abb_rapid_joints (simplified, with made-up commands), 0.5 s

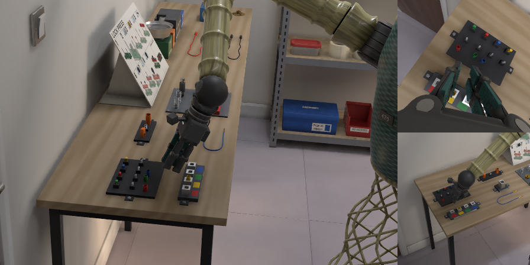R joints 122 39 42 118 71 55 -85, 739 -199 81, 41 -10 -91, -21 -98 1, 22. Torso joints 605. Base. Camera 1312 1313 962, -35 -83 -44, -93 37 5
MoveAbsJ [122.0,38.5,41.6,118.1,71.3,54.6,-84.7], v10, fine, tool0;
g_MoveTo 22.0;
Set_torso [605.5];
Set_base [0.0,0.0,0.0];

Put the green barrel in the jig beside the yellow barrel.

MoveAbsJ [121.6,41.6,40.0,110.8,76.9,43.2,-114.8], v150, fine, tool0;
Set_torso [606.5];
Set_base [0.2,0.0,0.0];
